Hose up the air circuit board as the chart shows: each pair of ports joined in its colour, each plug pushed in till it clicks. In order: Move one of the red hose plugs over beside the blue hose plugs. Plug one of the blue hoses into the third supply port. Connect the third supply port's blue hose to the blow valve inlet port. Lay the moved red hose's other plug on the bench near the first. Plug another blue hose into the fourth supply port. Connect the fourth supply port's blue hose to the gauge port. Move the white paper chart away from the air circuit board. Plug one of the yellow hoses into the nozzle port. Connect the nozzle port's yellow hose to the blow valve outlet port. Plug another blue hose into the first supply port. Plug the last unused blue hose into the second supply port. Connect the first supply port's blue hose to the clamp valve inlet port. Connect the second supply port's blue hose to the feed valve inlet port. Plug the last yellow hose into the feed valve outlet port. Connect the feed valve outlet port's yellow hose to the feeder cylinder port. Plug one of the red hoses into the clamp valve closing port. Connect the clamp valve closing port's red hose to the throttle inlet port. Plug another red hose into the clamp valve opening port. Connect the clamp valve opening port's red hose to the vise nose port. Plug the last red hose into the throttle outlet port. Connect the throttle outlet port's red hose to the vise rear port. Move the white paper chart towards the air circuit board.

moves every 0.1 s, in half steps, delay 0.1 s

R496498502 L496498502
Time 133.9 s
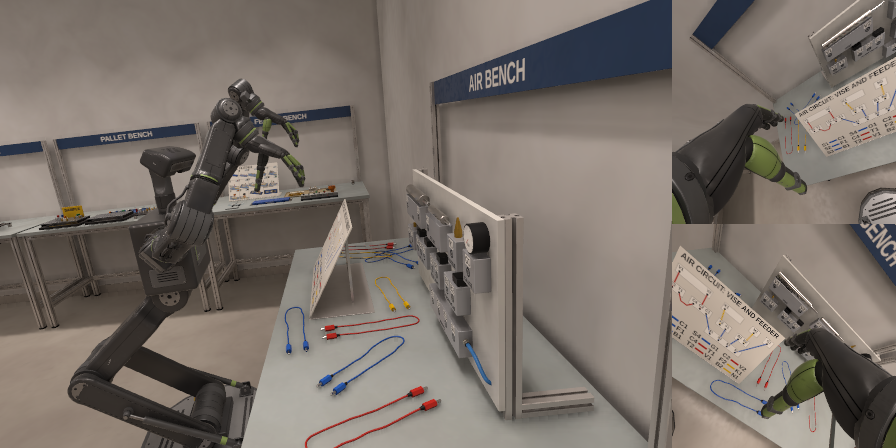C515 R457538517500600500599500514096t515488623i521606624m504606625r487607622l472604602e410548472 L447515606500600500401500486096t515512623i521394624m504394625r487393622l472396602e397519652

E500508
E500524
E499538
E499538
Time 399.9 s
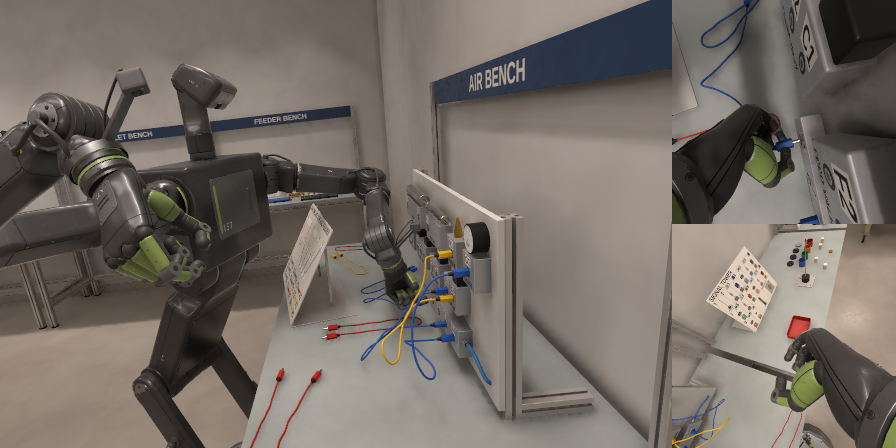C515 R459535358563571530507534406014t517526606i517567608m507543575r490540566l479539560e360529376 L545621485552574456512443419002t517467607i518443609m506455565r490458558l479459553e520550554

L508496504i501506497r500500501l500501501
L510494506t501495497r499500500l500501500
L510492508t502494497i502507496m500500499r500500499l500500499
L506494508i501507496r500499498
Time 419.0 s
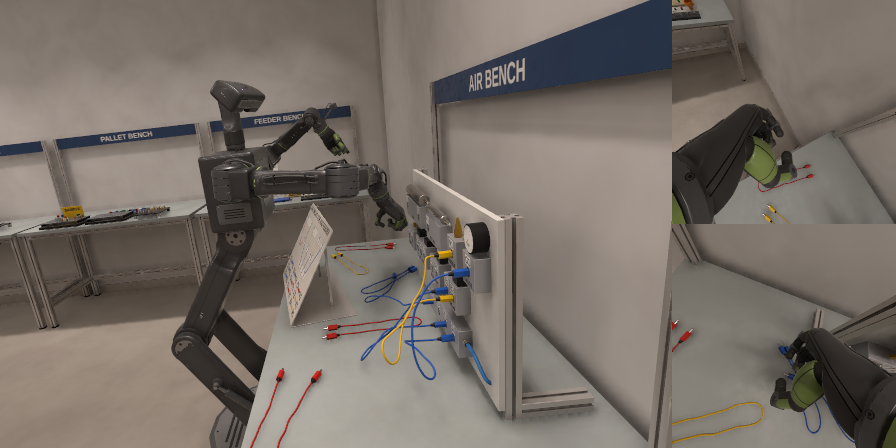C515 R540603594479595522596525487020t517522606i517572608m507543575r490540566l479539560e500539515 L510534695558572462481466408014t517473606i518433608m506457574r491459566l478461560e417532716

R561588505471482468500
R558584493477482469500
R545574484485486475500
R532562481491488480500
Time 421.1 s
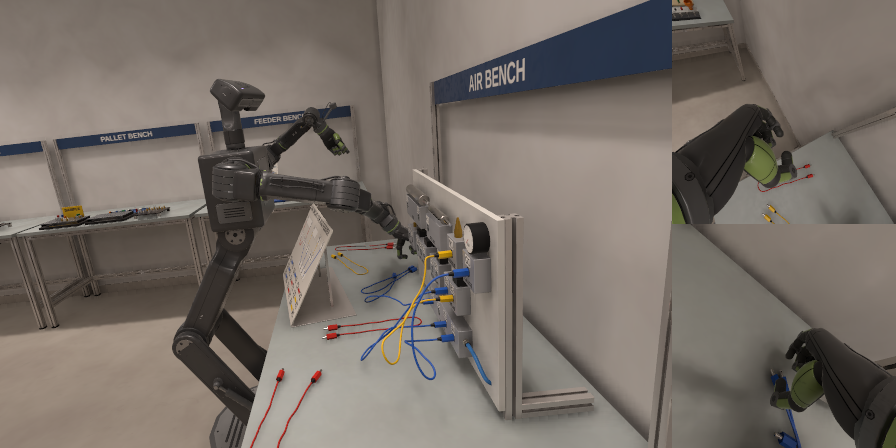C515 R556629591504600500600496502020t517522606i517572608m507543575r490540566l479539560e499553526 L510534695558572462481466408014t517473606i518433608m506457574r491459566l478461560e417532716

R495546489
R499534494
R496520499
R492508500
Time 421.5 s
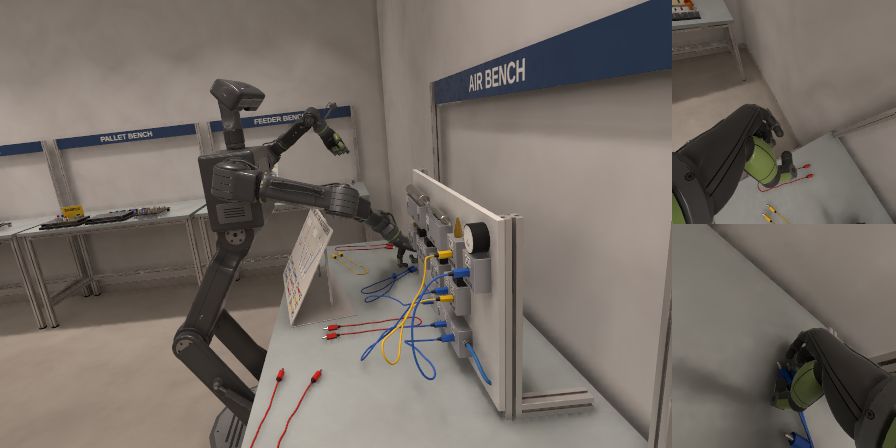C515 R556638590503600500600497500020t517522606i517572608m507543575r490540566l479539560e497558528 L510534695558572462481466408014t517473606i518433608m506457574r491459566l478461560e417532716

R485500500
R481498499e501494498
R480498501
R481496507
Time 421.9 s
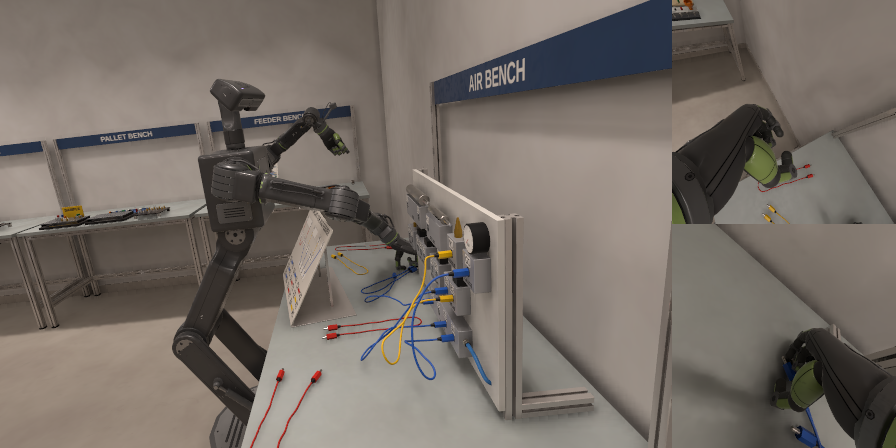C515 R553639590503600500600496500020t517522606i517572608m507543575r490540566l479539560e497557527 L510534695558572462481466408014t517473606i518433608m506457574r491459566l478461560e417532716

R478498512
R475498515
R472498513
R472498511
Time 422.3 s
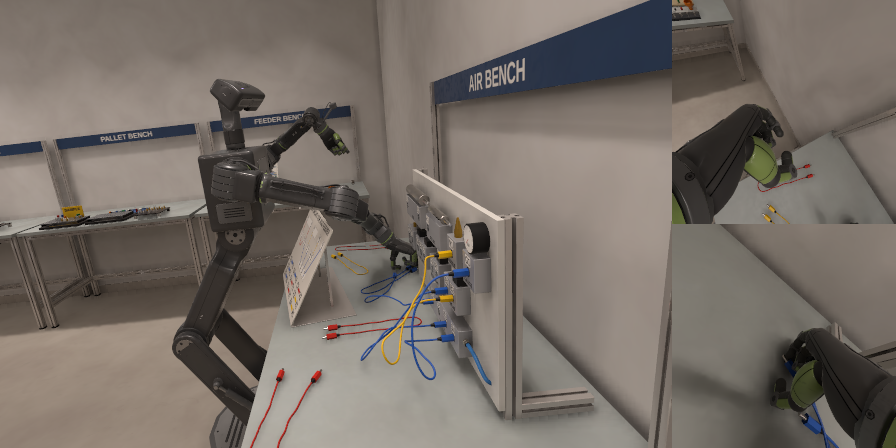C515 R549639593503600500600497500020t517522606i517572608m507543575r490540566l479539560e497558528 L510534695558572462481466408014t517473606i518433608m506457574r491459566l478461560e417532716

R474496511
R480496509
R493492504
R503486497
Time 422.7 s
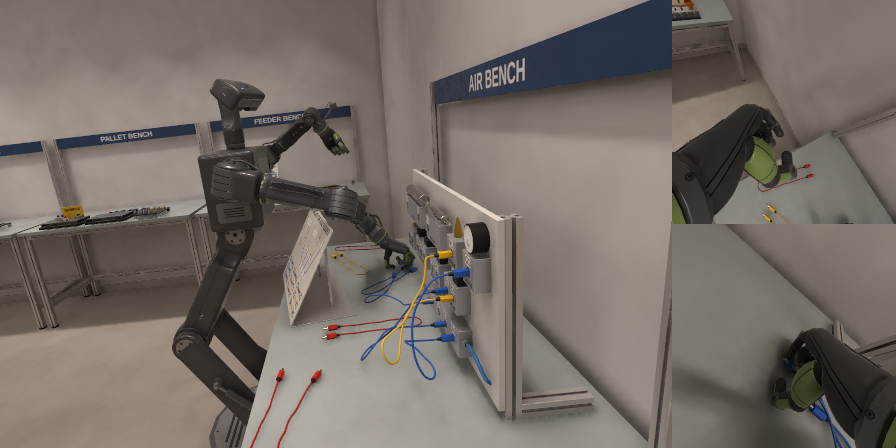C515 R544639595503600501600497500020t517522606i517572608m507543575r490540566l479539560e497558528 L510534695558572462481466408014t517473606i518433608m506457574r491459566l478461560e417532716

R508474490e507480494
R502468483502502500500e508476483
R499474473512508497500
R500486467524514496500
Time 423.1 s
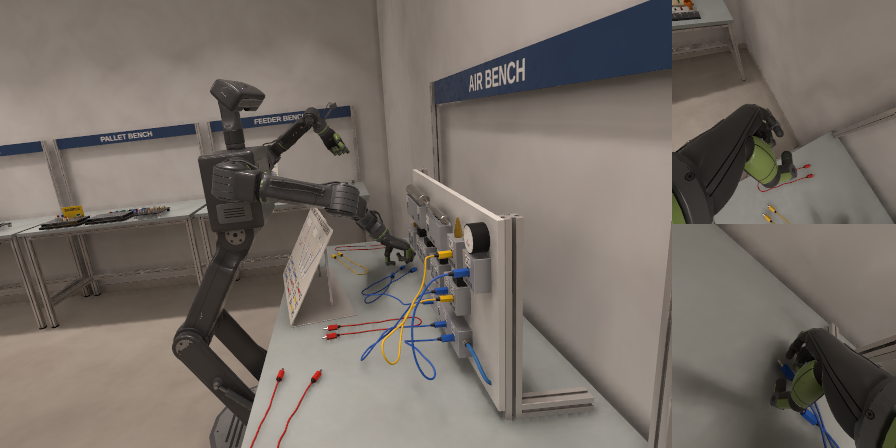C515 R545634593504600502600496499020t517522606i517572608m507543575r490540566l479539560e498555523 L510535695558572462481466408014t517473606i518433608m506457574r491459566l478461560e417532716

R499492463530516494500
R499494463530516494500
R499494473524514496500
R497496482516510498500
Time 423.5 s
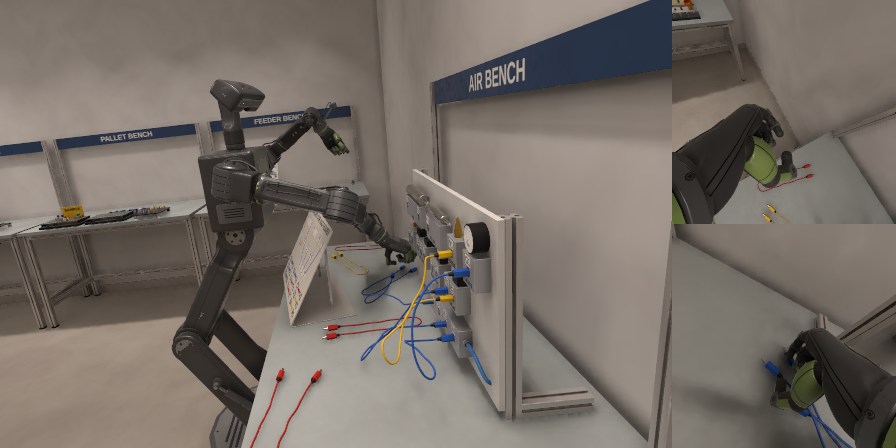C515 R546632587509597521599494486020t517522606i517572608m507543575r490540566l479539560e496558511 L510534695558572462481466408014t517473606i518433608m506457574r491459566l478461560e417532716

R498496490508504498500
R499498494504502499500
hold
hold
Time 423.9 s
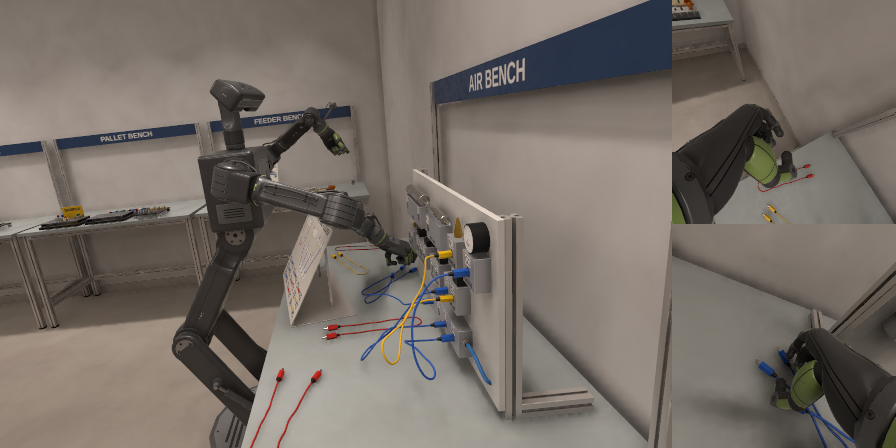C515 R546632585511596526598494482020t517522606i517572608m507543575r490540566l479539560e495559509 L510534695558572462481466408014t517473606i518433608m506457574r491459566l478461560e417532716

hold
R496512509502506500500t501505500i501495500e501508520
R497526519504514501500e501518537
R500530523505518503500i501495500e498526542
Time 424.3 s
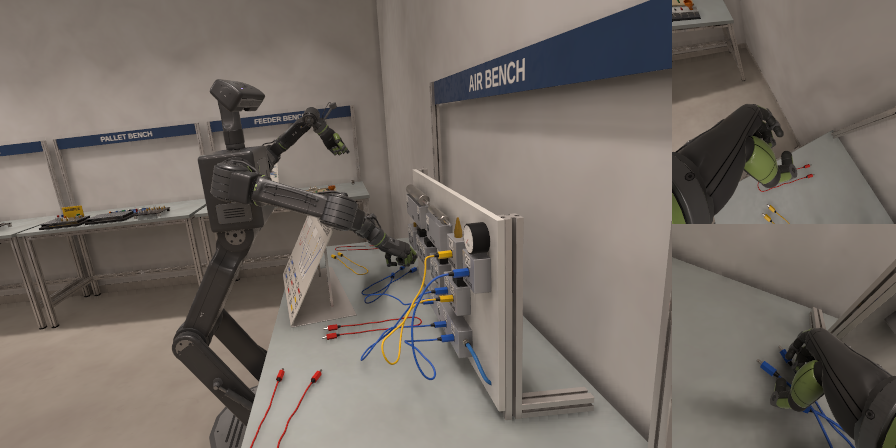C515 R546634587512595527597494478015t517525606i517568608m507543575r490540566l479539560e495561512 L510534695558572462481466408014t517473606i518433608m506457574r491459566l478461560e417532716

R503528518503516503500i500498500
R500498498500500500500t500497500
R501498498t499499499i500497499m500500498r500500498l500500499
Rm500500497r500500497l500500497
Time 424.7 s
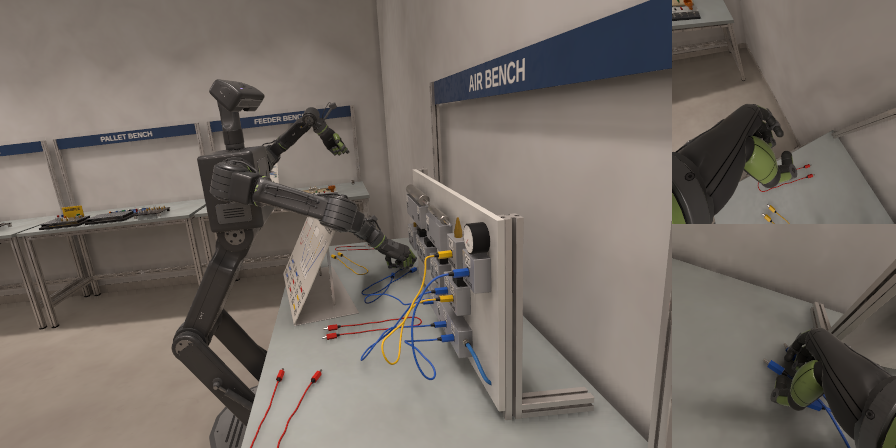C515 R546636589512595528597495475014t517525606i517566608m507543574r490540566l479539559e495562514 L510534695558572462481466408014t517473606i518433608m506457574r491459566l478461560e417532716

Rt500501500m500500497
Rt500502500m500500497r500500497l501500497
Rt501500501i500502501m499500500r499500500l500500501
R498500499t500501501m500500503r500500502
R498502499r500500502
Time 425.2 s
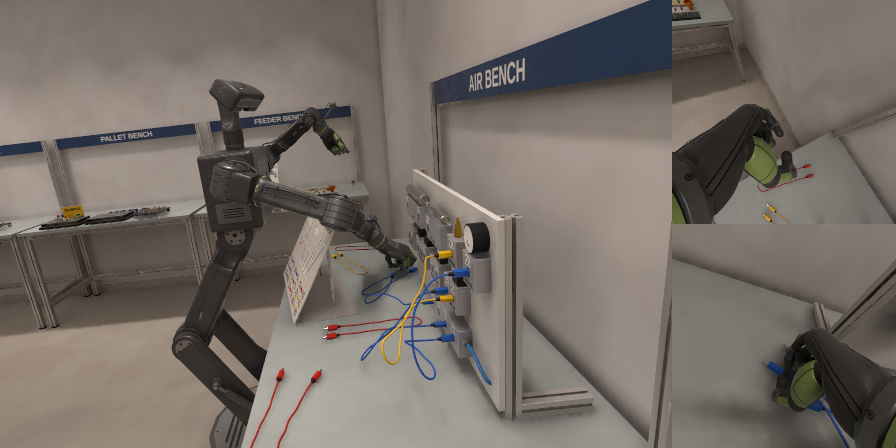C515 R546636589513595528597495474012t517527606i518565608m506543572r490540564l479539558e495562514 L510534695558572462481466408014t517473606i518433608m506457574r491459566l478461560e417532716

R498504499t500501500r500500502l500500502
Rm500500501
hold
hold
R498500499
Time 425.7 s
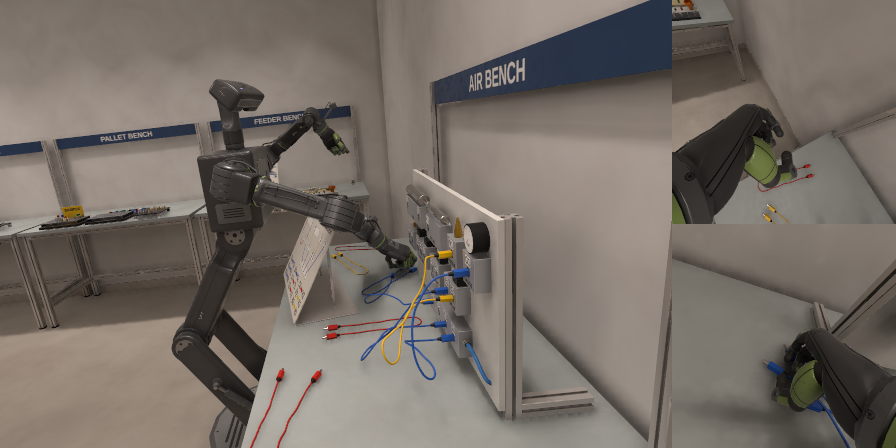C515 R546636589513595528597495475012t517528606i518566608m506543574r490540566l478539559e495562514 L509534695558572462481466408014t517473606i518433608m506457574r491459566l478461560e417532716

R498498500
R501496506
R503498512
R502502510
R499506504
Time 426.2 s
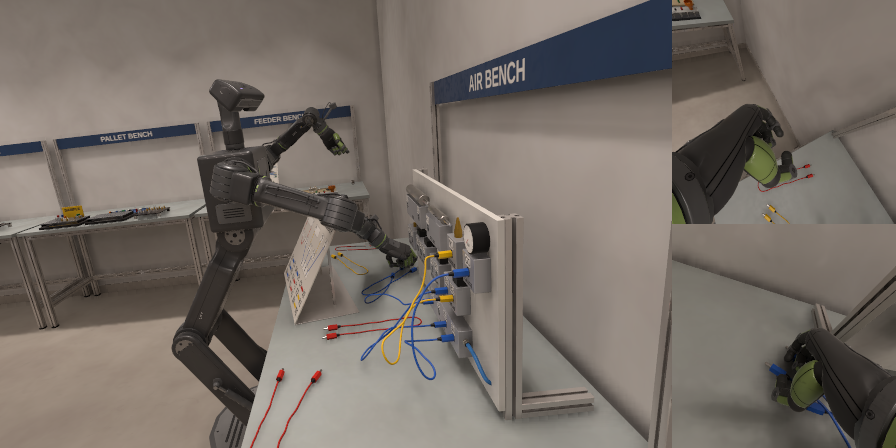C515 R547636590513595528597495474012t517528606i518566608m506543574r490540566l478539559e495562516 L510534695558572462481466408014t517473606i518433608m506457574r491459566l478461560e417532716

hold
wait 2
Rt500505500i500495500
hold
Ri500495500
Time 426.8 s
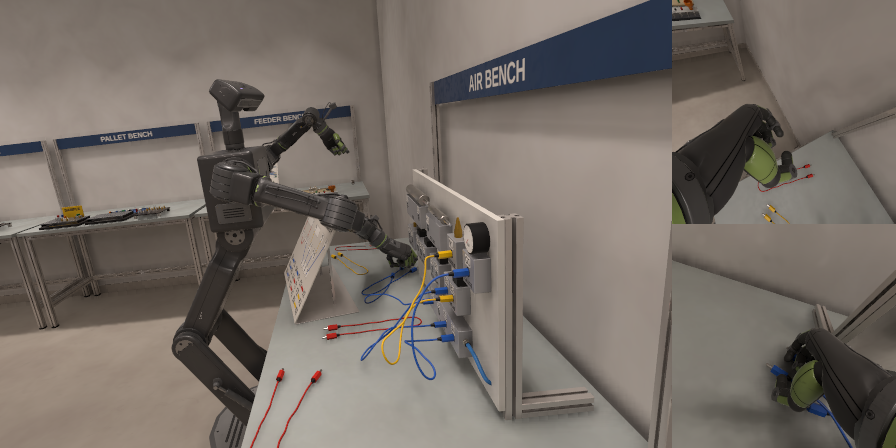C515 R548636590513595528597494474009t517530607i518564608m506543574r490540566l478539559e495562516 L510534695558572462481466408014t517473606i518433608m506457574r491459566l478461560e417532716

Ri501495500
Rt500501500i501495500
Rt500498500i501495500
Rt500496500i500495500
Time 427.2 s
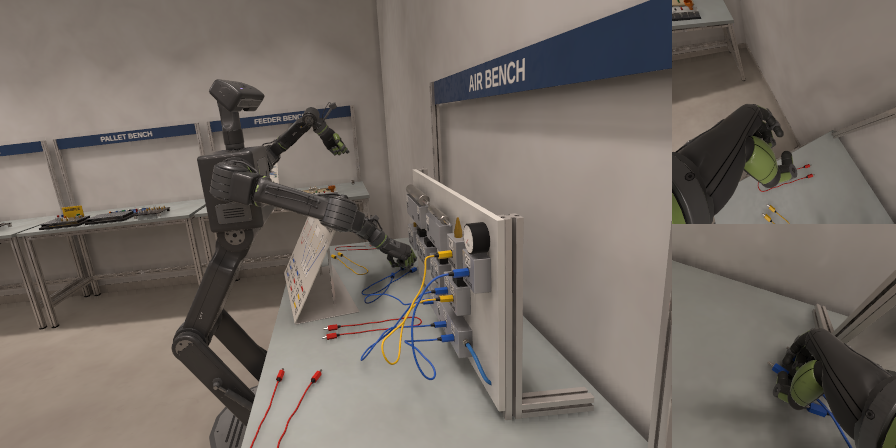C515 R548636590513595528597494474002t517533607i519557608m506543574r490540566l478539559e495562516 L510534695558572462481466408014t517473606i518433608m506457574r491459566l478461560e417532716

Ri500495500
Rt500502499i500498498
Rt501511496i502493495m500500498r500500498l501500499
Rt500505500i500498500m499500500r500500501l501500500
